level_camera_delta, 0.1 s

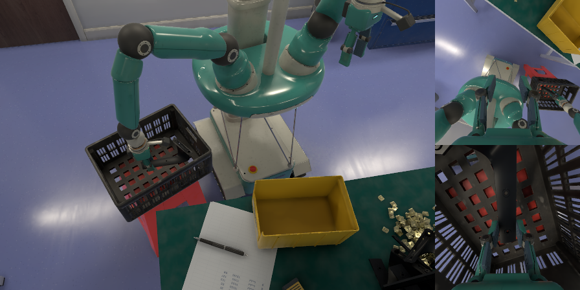R -259 1034 596, 11 99 3, 22 1 -98, 32. L 340 528 617, 8 99 -13, -78 -2 -63, 46. Camera 1609, 0 84 55, 100 0 0

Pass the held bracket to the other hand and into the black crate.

R501542500500500500468 L500500500
